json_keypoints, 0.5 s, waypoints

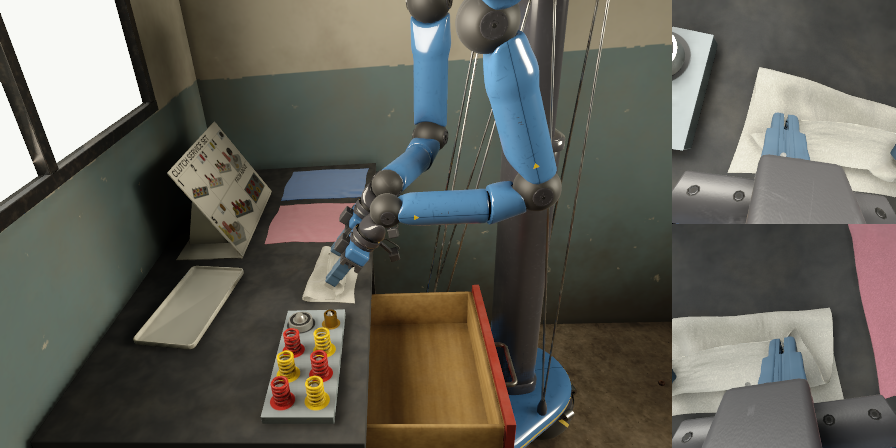R 391 31 837, 61 -10 -79, -17 -99 0, 3. L 414 166 837, 60 -10 -79, -17 -99 0, 3. Base. Camera 434 1205 1545, -3 -88 -48, -99 9 -9
{"right": {"points": [318.0, 43.5, 930.8, 393.1, 42.5, 836.5, 389.4, 20.1, 836.5]}, "left": {"points": [341.9, 178.9, 931.9, 412.5, 155.2, 837.2, 416.3, 177.5, 837.1]}, "base": [0.0, 0.0, 0.000]}

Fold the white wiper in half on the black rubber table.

{"right": {"points": [339.3, 38.3, 962.9, 413.2, 37.5, 867.6, 409.0, 13.3, 867.7]}, "left": {"points": [362.5, 175.2, 963.8, 431.9, 151.6, 868.0, 435.9, 175.4, 868.1]}, "base": [0.1, -0.2, -0.001]}
